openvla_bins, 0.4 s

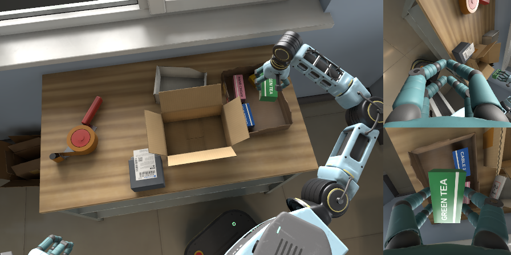R 281 -159 1089, 0 36 93, -100 -5 2, 52, tips 19 -34 131, 19 35 131, -19 34 131, -19 -34 131. L -353 323 824, 24 -19 95, 34 -90 -27, 0, tips 19 5 130, 19 -8 131, -19 -7 131, -19 6 131. Base. Camera 1156, 0 -36 -93

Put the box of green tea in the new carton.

59 147 85 129 124 117 85 128 128 128 128 128 128 128 128 128 128 128 128 128 128 128 128 128 128 0 128 128 128 128 127 128 128 128 128 128 128 128 128 128 128
